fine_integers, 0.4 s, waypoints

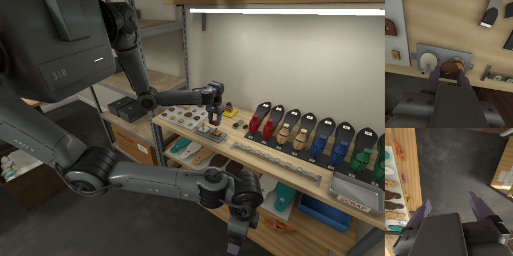R 584 -90 115, 0 0 -100, 0 -100 0, 94. L 353 492 92, 0 0 -100, 96 -27 -1, 43. Base. Camera 577 -374 699, -32 75 -59, 93 36 -4
58411,-8994,11546,31404,2,2,9400,35266,49173,9185,-24992,-18935,9,4264,0,0,0

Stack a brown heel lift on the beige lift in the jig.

58391,-8980,11537,31411,2,2,9400,37181,46408,8765,-25084,-18903,13,3286,2,-4,3
